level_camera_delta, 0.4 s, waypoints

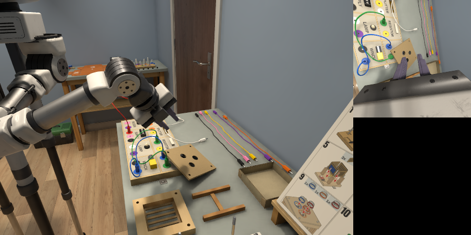R -28 286 582, 40 75 53, 77 -59 25, 28. Base. Camera 1285, -1 43 90, 100 3 0

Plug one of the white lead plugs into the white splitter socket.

R502562434513496476500
